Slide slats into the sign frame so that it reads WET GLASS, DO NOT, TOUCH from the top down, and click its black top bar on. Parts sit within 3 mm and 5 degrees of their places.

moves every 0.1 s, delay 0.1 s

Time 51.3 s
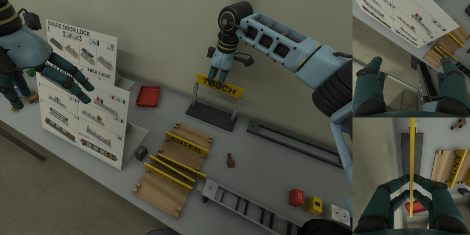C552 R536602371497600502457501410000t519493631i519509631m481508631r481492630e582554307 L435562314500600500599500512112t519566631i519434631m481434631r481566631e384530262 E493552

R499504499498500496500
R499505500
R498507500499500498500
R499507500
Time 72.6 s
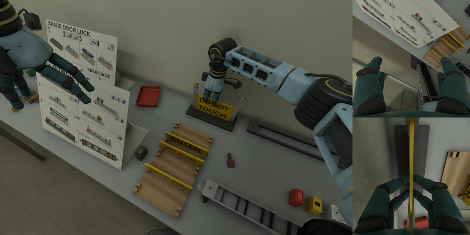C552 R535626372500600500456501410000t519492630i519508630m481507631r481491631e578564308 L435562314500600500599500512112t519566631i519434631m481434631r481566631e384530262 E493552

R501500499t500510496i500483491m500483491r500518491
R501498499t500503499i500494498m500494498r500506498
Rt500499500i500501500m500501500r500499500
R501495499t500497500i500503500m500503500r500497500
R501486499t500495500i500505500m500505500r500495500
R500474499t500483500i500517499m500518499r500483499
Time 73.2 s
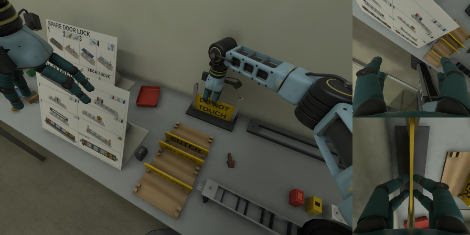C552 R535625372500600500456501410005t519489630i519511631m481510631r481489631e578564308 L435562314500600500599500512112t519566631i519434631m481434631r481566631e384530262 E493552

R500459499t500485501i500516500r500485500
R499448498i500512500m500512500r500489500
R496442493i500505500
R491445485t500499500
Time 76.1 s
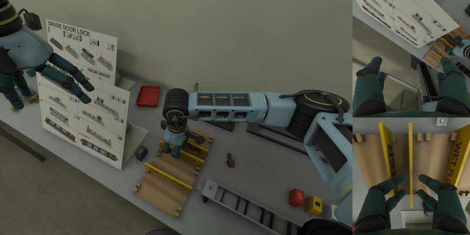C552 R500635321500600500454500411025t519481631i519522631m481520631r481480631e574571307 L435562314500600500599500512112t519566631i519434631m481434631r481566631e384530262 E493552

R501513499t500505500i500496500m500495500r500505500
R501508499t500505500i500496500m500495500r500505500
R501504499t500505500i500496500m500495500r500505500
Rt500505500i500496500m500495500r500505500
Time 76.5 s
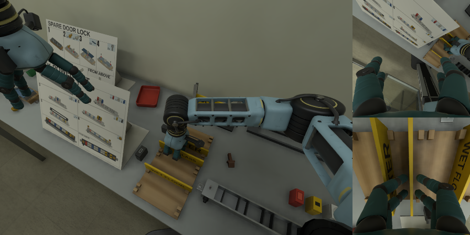C552 R500639321500600500454500411014t519487631i519517631m481515631r481486631e574573307 L435562314500600500599500512112t519566631i519434631m481434631r481566631e384530262 E493552

Rt500505500i500496500m500495500r500505500
Rt500505500i500496500m500495500r500505500
Rt500506500i500501501m500495500r500505500
Rt500501499i500499500m500498499r500501499
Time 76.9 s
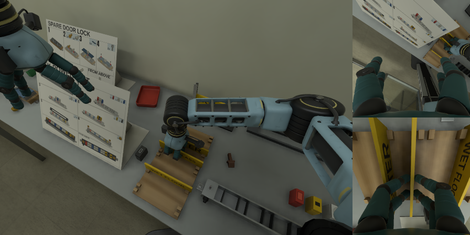C552 R500640321500600500454500411004t519492632i519513631m481510632r481491631e574573306 L435562314500600500599500512112t519566631i519434631m481434631r481566631e384530262 E493552

Rt500506496i500491496m500488494r500510495
R501498500t500511494i500482492m500479489r500518490
R501490500t500514492i500477488m500475486r500524486
R501478499i500479490r500523487
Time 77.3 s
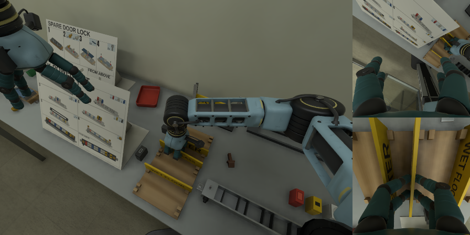C552 R500639321500600500454500411001t519494630i519511630m481508631r481492630e574573306 L435562314500600500599500512112t519566631i519434631m481434631r481566631e384530262 E493552

R500463499t500513493i500480490m500477487
R501451501
R507445508
R514443517500500500500t500512494
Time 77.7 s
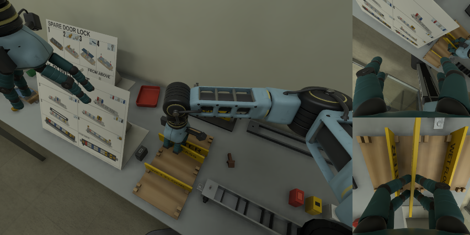C552 R500626322500600500454500411000t519495630i519511630m481508631r481492630e575569308 L435562314500600500599500512112t519566631i519434631m481434631r481566631e384530262 E493552

R523448529
R529453538500500501500
R533458543
R533460545501500501500
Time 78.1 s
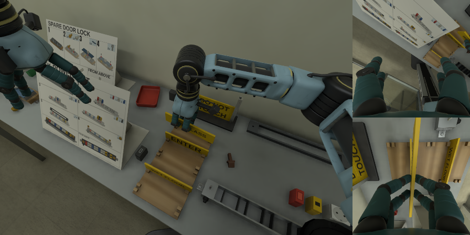C552 R508608332499600500454500411000t519495630i519511630m481508631r481492630e580561308 L435562314500600500599500512112t519566631i519434631m481434631r481566631e384530262 E493552

R534462546501500501500
R535465547
R537472549501501501500
R538480551502501501500
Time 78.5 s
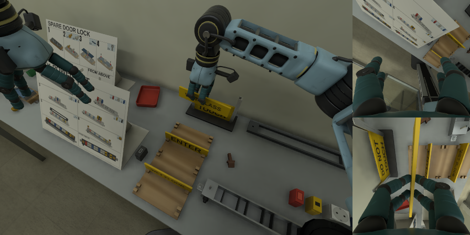C552 R519595349497600500454499411000t519495630i519511630m481508631r481492630e584555307 L435562314500600500599500512112t519566631i519434631m481434631r481566631e384530262 E493552

R538489551
R536497548502500501500
R528506537
R519512524
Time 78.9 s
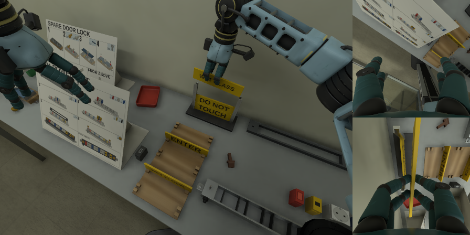C552 R532592367495600501454499411000t519495630i519511630m481508631r481492630e582551307 L435562314500600500599500512112t519566631i519434631m481434631r481566631e384530262 E493552

R510510512
hold
R501501500
hold
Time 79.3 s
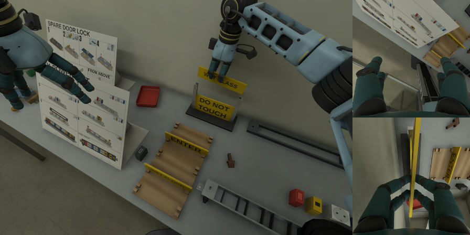C552 R536595372495600502454499411000t519495630i519511630m481508631r481492630e581552308 L435562314500600500599500512112t519566631i519434631m481434631r481566631e384530262 E493552

hold
Rm500476486r500523487
hold
R499500498
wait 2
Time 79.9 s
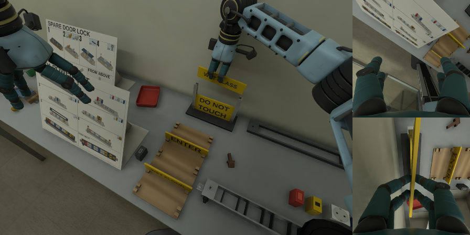C552 R535595372495600502454500411000t519495630i519511630m481508631r481492630e581552308 L435562314500600500599500512112t519566631i519434631m481434631r481566631e384530262 E493552

hold
R501505499499496501500
R501510500499493502500
R501513500499493502500
R501512500
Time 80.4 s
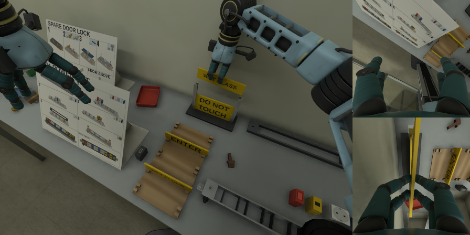C552 R535597372494600501457499410000t519495630i519511630m481508631r481492630e581553308 L435562314500600500599500512112t519566631i519434631m481434631r481566631e384530262 E493552

R500511499
R500509499t500511495
R502506498
R503503497500500499500
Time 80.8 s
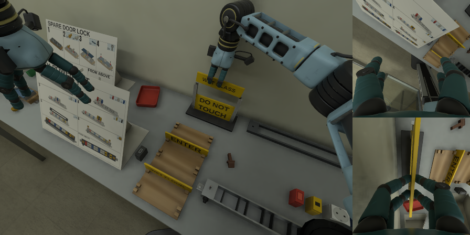C552 R535601372493600500460498408000t519495630i519511630m481508631r481492630e581555308 L435562314500600500599500512112t519566631i519434631m481434631r481566631e384530262 E493552

R503503497499500498500
R501504498498500497500
R499505499498500496500
R498505500
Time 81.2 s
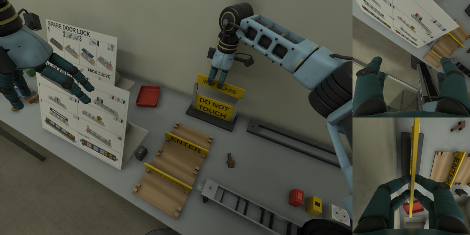C552 R536603372495600499460498408000t519494630i519511630m481508631r481492630e581555308 L435562314500600500599500512112t519566631i519434631m481434631r481566631e384530262 E493552

R499506500499500498500
R499507499
R500505499
hold
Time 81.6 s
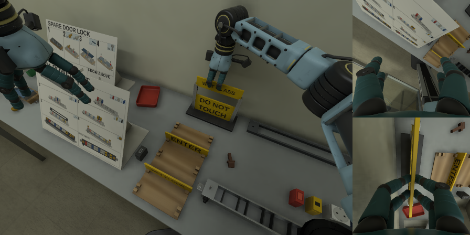C552 R536605372498600498460497408000t519494630i519511630m481508631r481492630e578556309 L435562314500600500599500512112t519566631i519434631m481434631r481566631e384530262 E493552

hold
hold
R500510499501500500500
R500521498
R500525498
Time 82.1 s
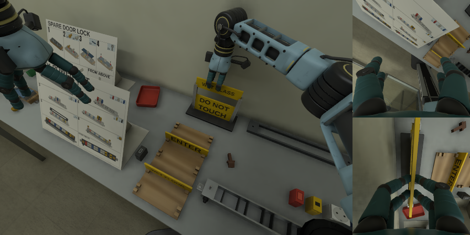C552 R535607372498600498460497408000t519494630i519511630m481508631r481492630e578556309 L435562314500600500599500512112t519566631i519434631m481434631r481566631e384530262 E493552

R501522499
R500516499501500499500
R500512499
hold
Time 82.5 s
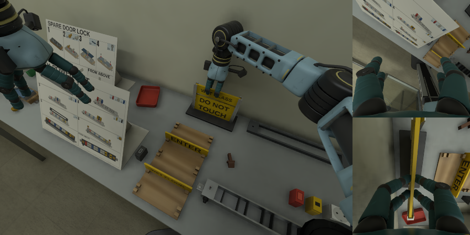C552 R535615372499600498460498408000t519494630i519511630m481508631r481492630e578560308 L435562314500600500599500512112t519566631i519434631m481434631r481566631e384530262 E493552

hold
hold
Rt500508496i500485493m500481490r500518490 L495500498500493500500t500494500i500506500m500506500r500494500
R501499499t500503499i500495498m500493497r500506497 L489500496500487500500t500488500i500512500m500512500r500488500
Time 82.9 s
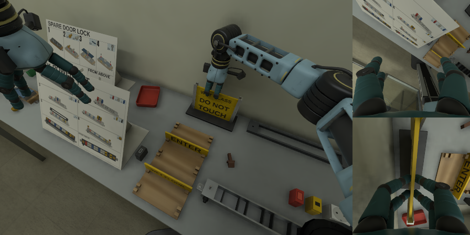C552 R535617372499600499460499408000t519494630i519511630m481508631r481492630e578560308 L435562314500600500599500512112t519566631i519434631m481434631r481566631e384530262 E493552

R501497499t500499500i500501500m500501500r500499500 L484500495500482500500t500488500i500512500m500512500r500488500
R500495499t500497500i500503500m500503500r500497500 L482500494500480500500t500489500i500511500m500511500r500489500
R500485499t500495500i500505500m500505500r500495500 L482500494500479500500t500489500i500511500m500511500r500489500
R501473498t500480500i500518500m500517499r500483500 L482499494500479500500t500489500i500511500m500511500r500489500
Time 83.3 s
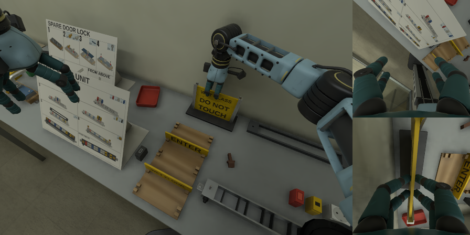C552 R536616372499600499460499408004t519493630i519513630m481511631r481490631e578560308 L430562312501600500595499531091t519553631i519446631m481446631r481554631e382531258 E493552

R503457495t500483500i500516500 L483499494500479501500t500489500i500511500m500511500r500489500
R505447489500501500500t500487500i500509500m500512500r500488500 L483499494500479501500t500489500i500511500m500511500r500489500e495501489
R513448476499503500500i500501500m500505500 L482500494500479501500t500489500i500511500m500511500r500489500e495501489
R521455463499505500500 L482500494500480500500t500496500i500510500m500510500r500490500
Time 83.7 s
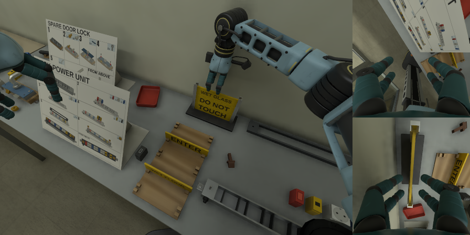C552 R536603371499600499460499408036t519475630i519527631m481525631r481476631e580555308 L424562311500600500584500555065t519540631i519458631m481458631r481542631e379533254 E493552

R528462453499506500500 L483500494500480500500t500496500i500505500m500505500r500495500
R531466448499506500500 L483499494500479500500
R531468446499506500500 L483499495500479501500t500490498i500512498m500512498r500488498
R531469446499506500500 L482500495500479501500t500499499i500502499m500502499r500498499
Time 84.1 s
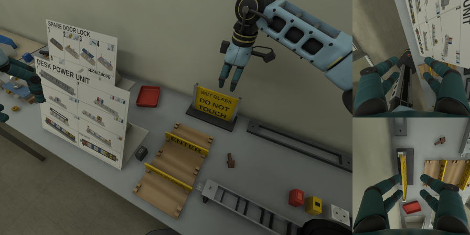C552 R544589357499600500454500411035t519474631i519526631m481526631r481474631e595551301 L417562309501600500567499574051t519533631i519466632m481466632r481534631e377535250 E493552

R531470446499506500500 L482500495500479501500t500501500
R531470446498507500500 L482500494500479500500
R531469446498507500500e530489463 L482500494500479500500r500502501
R531469447498507499500 L482500494500480501500
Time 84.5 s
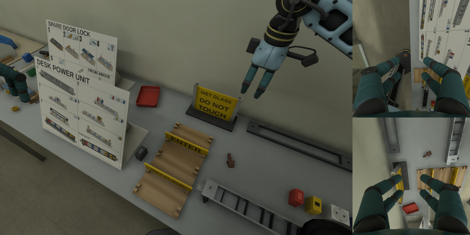C552 R555578338499600501447501415035t519474631i519526631m481526631r481474631e609549289 L410562308501600500546500589046t519532631i519469631m481469631r481531630e375536246 E493552

R530470448498506499500 L482500494500480501500i500499501m500499501
R528472451498506499500e520491463 L482499495500479501500e497501491
R522478460498504500500e515490468 L482500495500479500500
R516484471498503500500e511490474 L482500494500479500500
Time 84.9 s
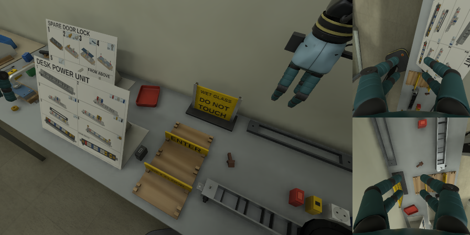C552 R566567321500600501441501420035t519474631i519526631m481526631r481474631e618545275 L404562306500600500522500598048t519532631i519468631m481468631r481532631e374538243 E493552

R509491483e505492485 L482501494500479500500
R504496493499501500500e502495493 L482500495500479501500
Re500498499 L482500495500479501500
R501500499 L482499495500480501500
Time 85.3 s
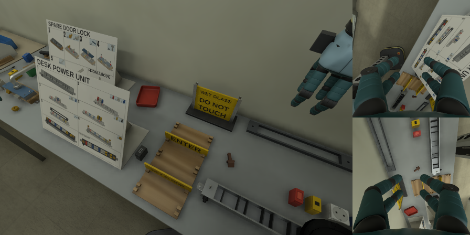C552 R570563313500600501438500421035t519474631i519526631m481526631r481474631e621543268 L397563305501600500496500600048t519532631i519468631m481468631r481532631e373540240 E493552

L484499495500481500500
L486500495500483500500
L491500496500489500500
hold
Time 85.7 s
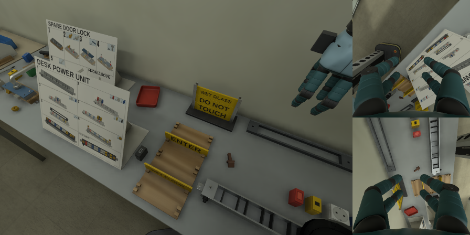C552 R570563313500600500438500421035t519474631i519526631m481526631r481474631e621543268 L392563303500600500472500596048t519532631i519468631m481468631r481532631e373541237 E493552

hold
hold
hold
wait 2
L499499499
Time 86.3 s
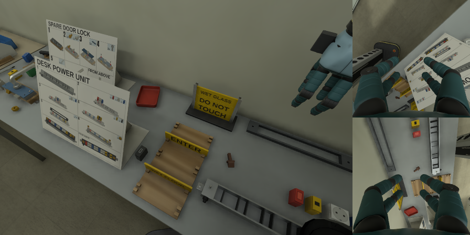C552 R570563313500600500438500421035t519474631i519526631m481526631r481474631e621543268 L390563303500600500468500595048t519532631i519468631m481468631r481532631e373542237 E493552

hold
hold
L500500498
hold
hold
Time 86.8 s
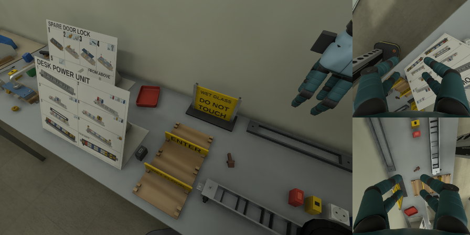C552 R570563313500600500438500421035t519474631i519526631m481526631r481474631e621543268 L390563303500600500468500595048t519532631i519468631m481468631r481532631e373542237 E493552

B500501499
B501505497
B502510494
R498499499 B503515490
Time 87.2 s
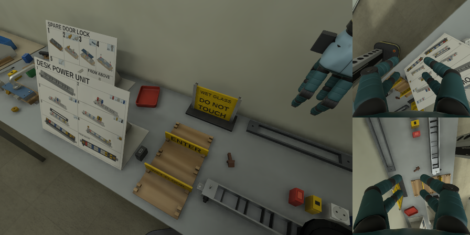C552 R570563313500600500438500421035t519474631i519526631m481526631r481474631e621543268 L390562303500600500468500595048t519532631i519468631m481468631r481532631e372542236 E493552

B504520487
B505526484
B506531481
B507535477
